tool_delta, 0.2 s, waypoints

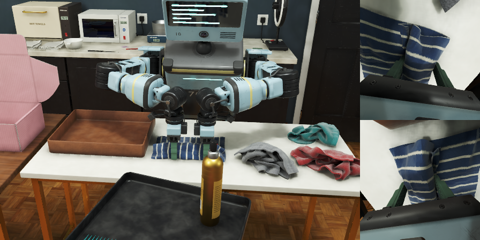R -15 661 1132, 1 100 -1, 5 1 100, 66. L 99 662 1123, 0 100 0, -4 0 -100, 65. Base. Camera 1477, 0 43 90, 100 -1 0

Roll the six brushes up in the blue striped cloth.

R500500500500500500497 L500500500500500500497
